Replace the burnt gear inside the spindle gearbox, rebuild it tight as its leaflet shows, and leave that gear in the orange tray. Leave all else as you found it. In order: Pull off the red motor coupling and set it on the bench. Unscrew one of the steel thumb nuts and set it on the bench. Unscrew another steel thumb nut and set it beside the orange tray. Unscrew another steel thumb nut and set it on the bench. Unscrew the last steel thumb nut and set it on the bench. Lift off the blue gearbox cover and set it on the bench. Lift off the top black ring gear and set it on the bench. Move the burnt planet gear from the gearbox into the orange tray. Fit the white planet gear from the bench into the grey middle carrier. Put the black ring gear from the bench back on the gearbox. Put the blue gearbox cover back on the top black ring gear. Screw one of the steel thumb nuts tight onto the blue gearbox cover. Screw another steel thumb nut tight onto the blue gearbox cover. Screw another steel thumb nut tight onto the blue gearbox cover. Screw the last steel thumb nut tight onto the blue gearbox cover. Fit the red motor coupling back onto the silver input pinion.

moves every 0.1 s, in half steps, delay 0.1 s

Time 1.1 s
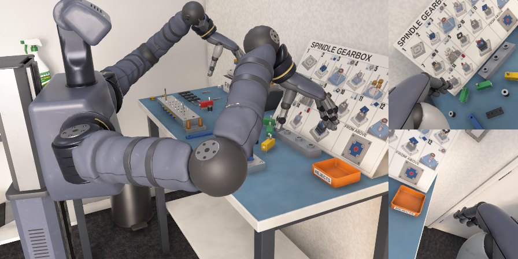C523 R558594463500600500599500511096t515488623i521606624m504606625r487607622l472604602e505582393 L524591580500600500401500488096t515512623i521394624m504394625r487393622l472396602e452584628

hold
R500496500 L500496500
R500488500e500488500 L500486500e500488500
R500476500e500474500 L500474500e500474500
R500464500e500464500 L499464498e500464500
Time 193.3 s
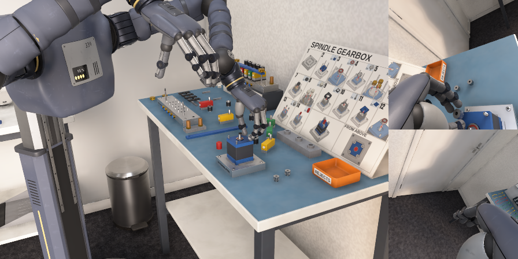C523 R494553431500600500587500451096t515488623i521606624m504606625r487607622l472604602e410540405 L535620517500600501429499570017t515470625i524438626m506437625r490459565l478461557e514537607

L502500499498548501500l501500501
L504500500498544501500l501500501
L504500500500544500500e499502503
L503500501500546500500e502538515
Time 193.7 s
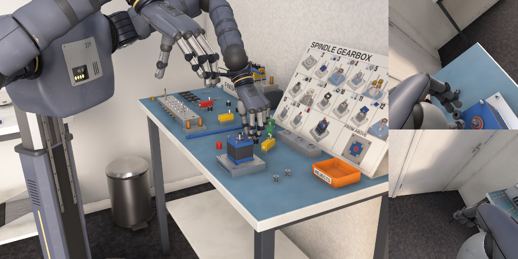C523 R494553430500600500587500451096t515488623i521606624m504606625r487607622l472604602e410540405 L535620517500600500463500593017t515470625i524438626m506437625r490459566l479461559e513533608

L501500502500550500500e503560521
L501500502500552500500
L498500501500552500500
L499500498500562500500
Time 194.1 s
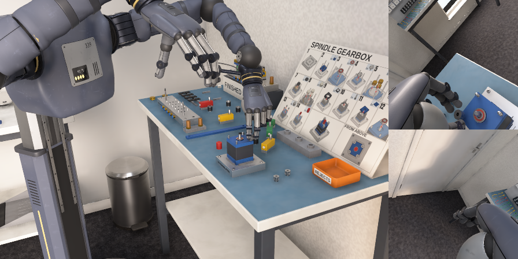C523 R494553431500600500587500451096t515488623i521606624m504606625r487607622l472604602e410540405 L535620517500600501499499600017t515470625i524438626m506437625r490459566l479461559e514543611

L499500498500578500500
L500500500498590501500
L502500499498598501500e523522424
L502500499500606500500
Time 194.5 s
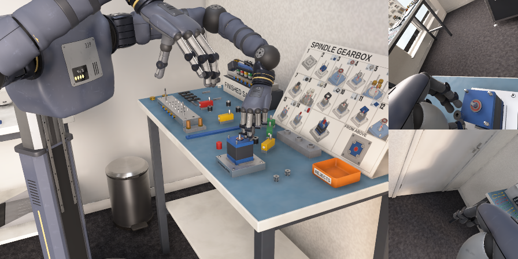C523 R494553430500600500587500451096t515488623i521606624m504606625r487607622l472604602e410540405 L535620517500600500552500585017t515470625i524438626m506437625r490459566l479461559e517552604

L501500497502608499500e518508392
L499504498502608499500
L502502499502610499500e500500398
L500504500502600499500
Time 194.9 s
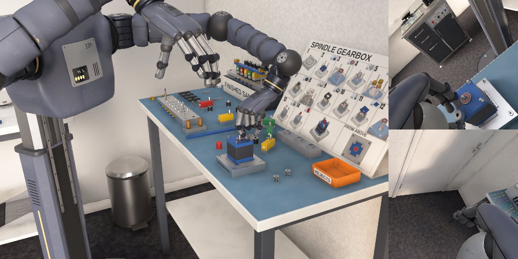C523 R494553430500600500587500451096t515488623i521606624m504606625r487607622l472604602e410541405 L535620517499600499598501521017t515470625i524438626m506437625r490459566l479461559e520555583

L500504500502572499500
L501504502503544498500
L503502501502520496500
hold
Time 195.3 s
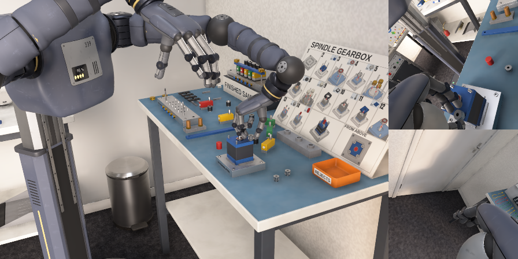C523 R494553430500600500587500451096t515488623i521606624m504606625r487607622l472604602e410540405 L535621517499600500594501465017t515470625i524438626m506437625r490459566l479461559e519555569

L501500502
hold
Lt500494500i499506500m500505500
L500500500500498500500
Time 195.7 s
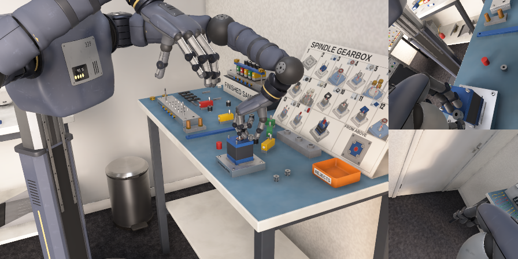C523 R494553430500600500587500451096t515488623i521606624m504606625r487607622l472604602e410540405 L535621517500600500593500463017t515469625i524438626m506437625r490459566l479461559e519555569

L500500500500492500500t500494500i500507500m500505500
L500500500500484500500t500499500i500502500m500505500
L498500501500466500500t500497499i500503499m500501499e503494521
L499502503500432500500t500492497i499505498m500502498r500500499
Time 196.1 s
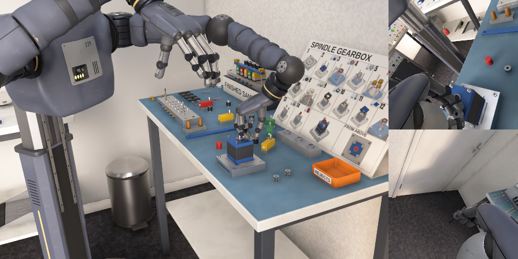C523 R494553430500600500587500451096t515488623i521606624m504606625r487607622l472604602e410540405 L535621517500600500596500472009t515466625i524443626m506443626r490459566l479461559e520555570

L501500502500404500500t501487496i499506498m500503498r500500497l500500497
L501500502500392500500t503485496i498506498m500505498e498496599
L498500501497390499500t503487496i498507498r500500497
L498500501497392499500i498507497r500500497l501499498e485488606
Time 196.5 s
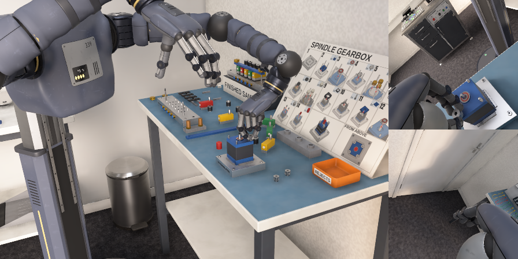C523 R494553431500600500587500451096t515488623i521606624m504606625r487607622l472604602e410540405 L535621517500600501590499543006t514464625i524443626m506442625r490460563l479460557e520555585

L498500501500394500500t503488496l501499498
L498500501500402500500r500500497l501499498
L498500501499410498500l500500498e477468564
L498500501499424498500r500499497l500500498
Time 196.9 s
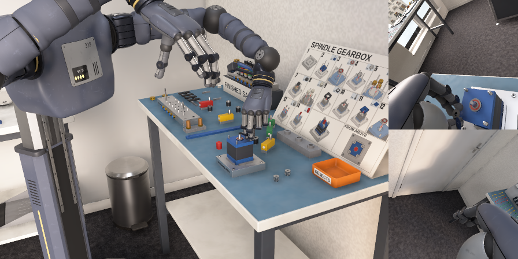C523 R494553430500600500587500451096t515488623i521606624m504606625r487607622l472604602e410540405 L535621517500600501534499594006t514464624i524444626m506442625r490460560l479459554e516551605

L499498498497442499500e490456518
L499500498500450500500t504488496r500499498l500499498
L499500498500452500500
L498500501500452500500t503490497i499506498m500503498r499499499e495466496
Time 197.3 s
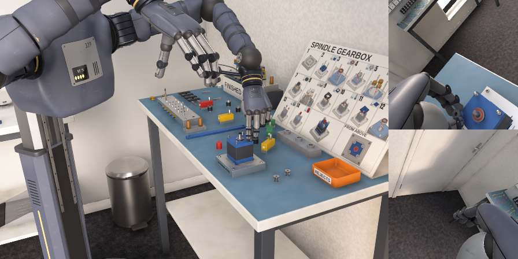C523 R494553431500600500587500451096t515488623i521606624m504606625r487607622l472604602e410540405 L535621517500600500489500599006t515464624i524443626m506443625r490459557l478459552e514542610

L498500501500452500500t503489497m500504498e497488502
L497500499501450502500t503488496i498507498r500499499e500516507
L497500499501450502500t504487496m500505498r500499499e502538508
L497500499502448499500e503546510
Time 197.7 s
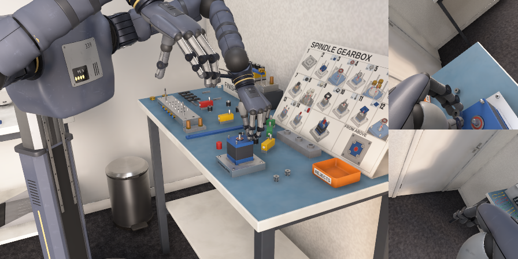C523 R494553430500600500587500451096t515488623i521606624m504606625r487607622l472604602e410541405 L535621517499600500454499589006t515464624i524443626m506442625r490458556l478458551e513539611

L498500501502432499500i498508497e508546490
L500500500500412500500t504488496
L500500500502400499500
L500500500502392499500e527512415
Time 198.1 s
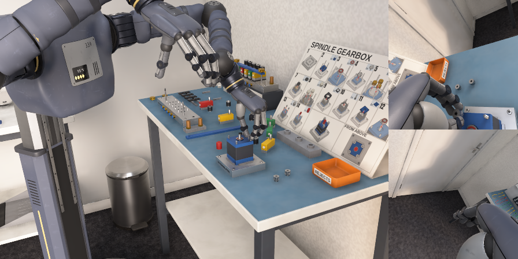C523 R494553431500600500587500451096t515488623i521606624m504606625r487607622l472604602e410540405 L535621517499600500414500551006t516464624i524443626m507442625r490457556l478458551e515548609

L500500500502390499500
L502500499503390501500e519514398
L502500499503388501500
L500500500503388501500e506518404
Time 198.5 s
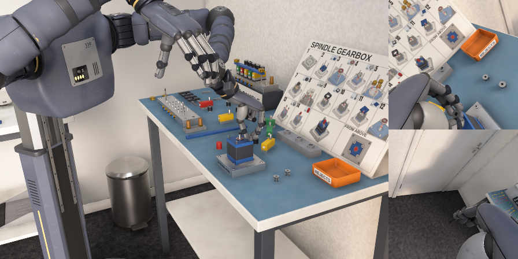C523 R494552430500600500587500451096t515488623i521606624m504606625r487607622l472604602e410540405 L535621517500600499404499471007t516465625i524444626m507443625r490457556l478458551e520551590

Re500504500 L500500500504390502500e500492409
L500500500504390502500e493464413
L500498500503408501500e491458429
L500498500503438501500e492472458
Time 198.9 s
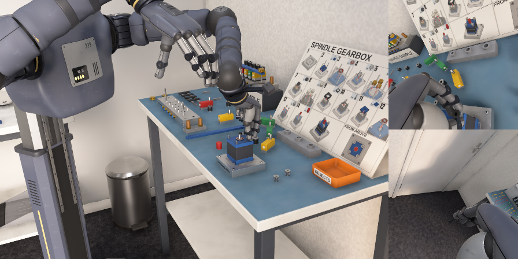C523 R494553430500600500587500451096t515488623i521606624m504606625r487607622l472604602e410540405 L535621517500600499455500411007t516465624i524444626m507443625r490457556l478458551e520549571

L501498502501466502500
hold
hold
hold
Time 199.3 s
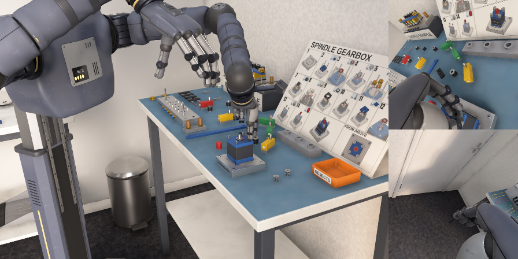C523 R494553430500600500587500451096t515488623i521606624m504606625r487607622l472604602e410540405 L535621517501600500475500403007t515465624i524444626m507443625r490457556l478458551e519546565

L498498501501502502500t502491498i499505499m499503499
L498496501501506502500t501497500i500501500m500501500
L499494503501516502500t500501500i500499500m500499500e500486507
L499494503501534502500t500502499i500498499m501498499
L500494500500566500500t500503499i500497499m500496499
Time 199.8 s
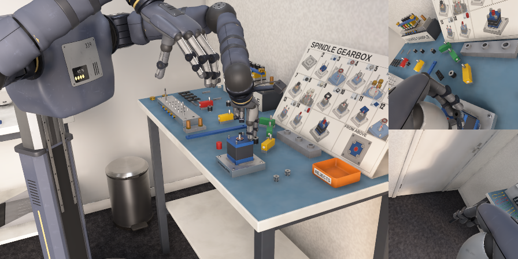C523 R494553430500600500587500451096t515488623i521606624m504606625r487607622l472604602e410541405 L535621517500600500469500405009t516466625i524443626m506442625r490457556l478458551e519545566

L498498501500594500500t500503500i500496500m500496500e502472547
L498498501498606501500i500496500r500500501
L498500501498608501500t500501500r500502503l500501504e498472573
L499500503500606500500r500502506l500501503
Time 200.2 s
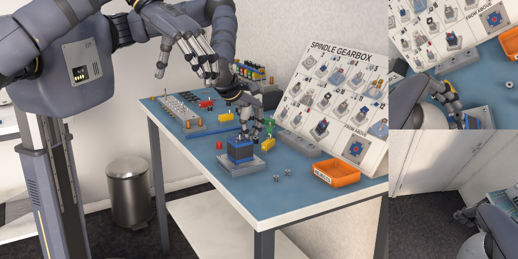C523 R494553430500600500587500451096t515488623i521606624m504606625r487607622l472604602e410541405 L535620517500600500418500442016t515470625i524438626m506438625r490457556l478458551e519540575

L498500501500606500500r500501504l501502506
L498500501498608501500l501501504e486512608
L499500503498606501500r500500502l500500503
L502500503498600501500l500500502
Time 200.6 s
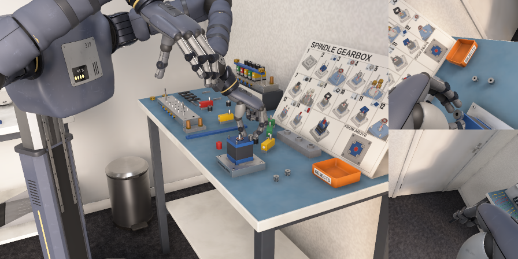C523 R494553430500600500587500451096t515488623i521606624m504606625r487607622l472604602e410541405 L535620517499600501402499521017t515470624i524437625m506438625r490459561l479461557e517538595

L501500502498592501500r500500502
L500500500498578501500r500500502e485484534
L502498499498560501500r500500502
L503498498498548501500r500500502
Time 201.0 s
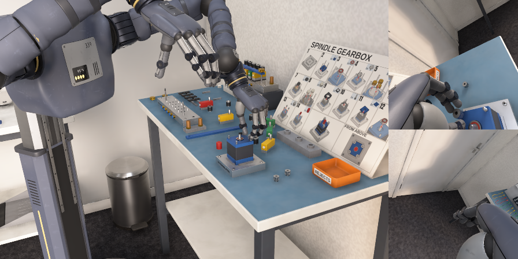C523 R494553431500600500587500451096t515488623i521606624m504606625r487607622l472604602e410540405 L534620517500600501439499579017t515470624i524437625m506437625r490459564l478461559e513537609

L503500501498546501500
L504500502500546500500l500500501e500512507
L503500501499548498500e502548520
L501500502500552500500
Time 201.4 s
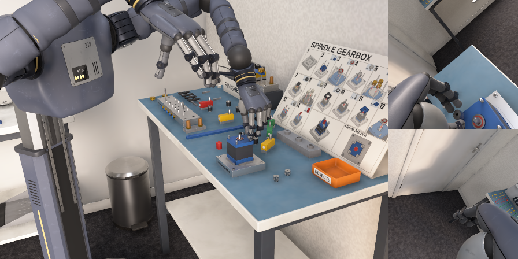C523 R494553430500600500587500451096t515488623i521606624m504606625r487607622l472604602e410540405 L535620517500600501471499596017t515470624i524437625m506437625r490459566l478461559e513535609

L501500502500552500500
L500500500498552501500
L499500498498566501500
L499500498500582500500
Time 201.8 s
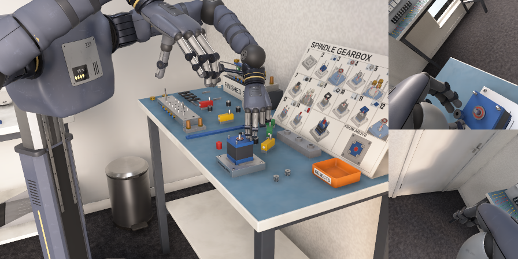C523 R494553431500600500587500451096t515488623i521606624m504606625r487607622l472604602e410540405 L535620517500600501510499600017t515470624i524437625m506437625r490459566l478461560e514546611

L502500499500592500500
L502500499500600500500e523522420
L499502498500606500500
L499502498500610500500e514508397
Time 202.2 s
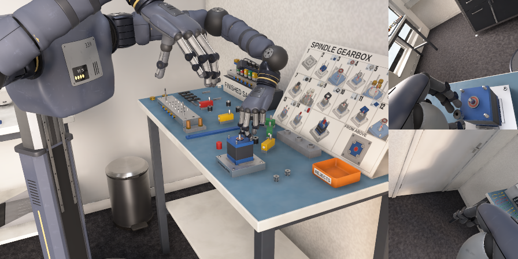C523 R494553431500600500587500451096t515488623i521606624m504606625r487607622l472604602e410541405 L535620517500600500570500571017t515470624i524437625m506437625r490459566l478461560e518553598

L499502498500610500500
L502502499502608499500e500498398
L502504499503594498500
L502504499502566496500
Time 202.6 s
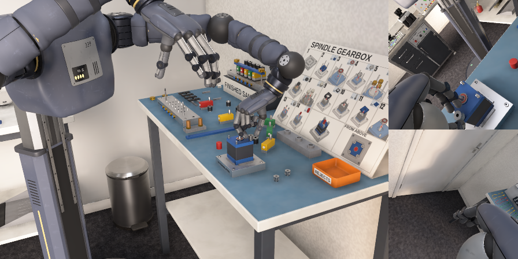C523 R494553430500600500587500451096t515488623i521606624m504606625r487607622l472604602e410540405 L535621517499600499600501496017t515470624i524437625m506437625r490459566l478461560e520555576

L501504502501538497500
L502502503502516499500
hold
hold
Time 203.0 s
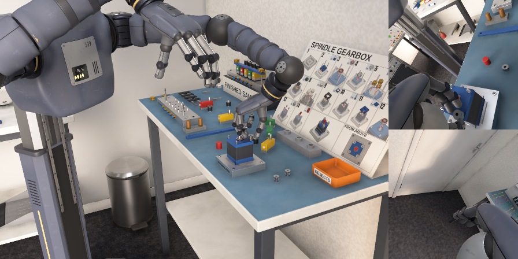C523 R494553430500600500587500451096t515488623i521606624m504606625r487607622l472604602e410540405 L535621517499600500593501463017t515470624i524437625m506437625r490459566l478461560e519555569

hold
Lt500495500i500505500m500504500
L500500500500496500500
L500500500500486500500t500495500i500505500m500505500
